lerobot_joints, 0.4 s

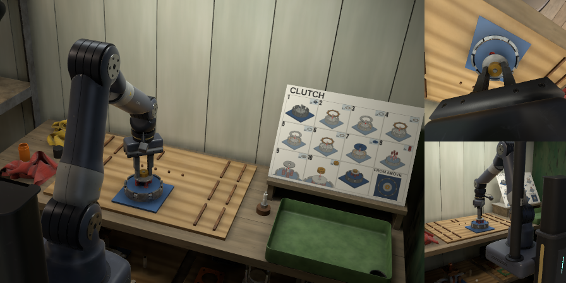R joints 0 27 98 0 54 139, 459 -1 98, 0 0 -100, -66 75 0, 29. Torso joints 448. Base. Camera -720 -532 938, 84 23 -49, 29 -95 6
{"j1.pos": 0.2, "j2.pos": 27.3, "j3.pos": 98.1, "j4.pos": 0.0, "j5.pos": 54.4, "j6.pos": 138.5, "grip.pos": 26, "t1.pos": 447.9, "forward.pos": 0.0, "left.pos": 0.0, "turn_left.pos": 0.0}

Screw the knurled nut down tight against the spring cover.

{"j1.pos": 0.1, "j2.pos": 27.0, "j3.pos": 98.3, "j4.pos": -0.4, "j5.pos": 54.1, "j6.pos": 167.2, "grip.pos": 40, "t1.pos": 448.0, "forward.pos": -0.2, "left.pos": 0.0, "turn_left.pos": 0.0}
